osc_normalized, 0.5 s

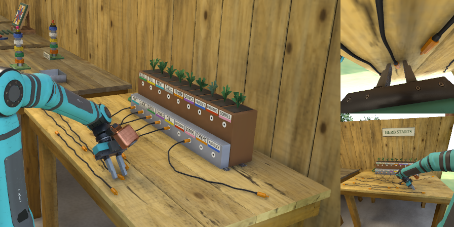R 431 168 836, 16 -64 -75, 97 24 0, 30. Base. Camera -48 -1141 1547, 43 84 -32, 90 -44 5

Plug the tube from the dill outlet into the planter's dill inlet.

[0.003, -0.002, -0.003, 0.000, 0.000, 0.000, 0.99, 0.000, 0.000, 0.000]
